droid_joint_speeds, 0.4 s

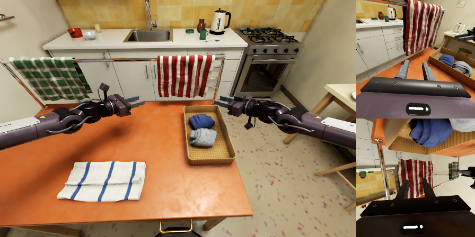R joints 95 66 -118 99 7 11 -94, 645 -194 1006, 69 66 -28, -69 72 1, 36. L joints 96 64 -121 98 10 12 -94, 645 181 1005, 67 -69 -26, -72 -70 0, 36. Torso joints 700. Base. Head 0 46. Camera 134 0 1412, 69 0 -72, 0 -100 0

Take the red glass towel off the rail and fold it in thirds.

[-0.12, -0.34, 0.07, -0.37, -0.08, -0.03, 0.19, 0.70, -0.20, -0.36, 0.08, -0.40, 0.10, 0.04, 0.10, 0.68, 0.000, 0.000, 0.000, 0.000, 0.00, 0.00]
